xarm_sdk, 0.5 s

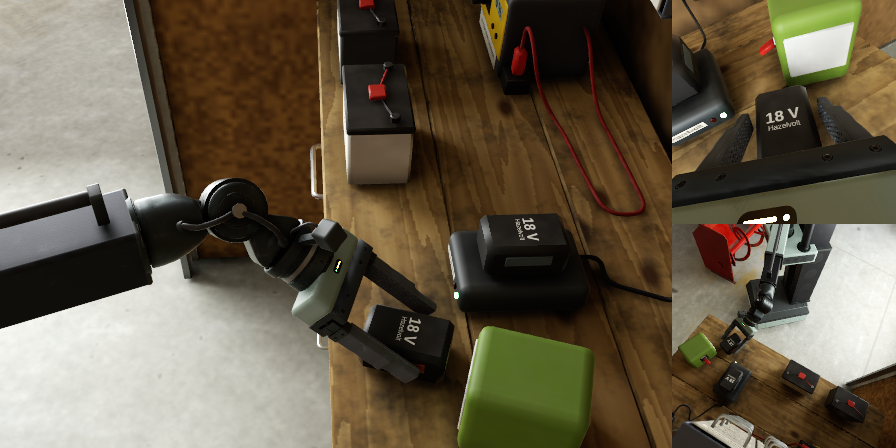R 516 697 39, 73 36 -58, 45 -90 0, 84. Camera 819 244 784, -48 51 -72, 73 68 0
arm.set_servo_cartesian([515.8, 697.4, 38.8, 180.0, -54.4, 26.5])
arm.set_gripper_position(648)

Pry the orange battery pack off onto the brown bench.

arm.set_servo_cartesian([516.0, 696.7, 98.2, 180.0, -54.4, 26.5])
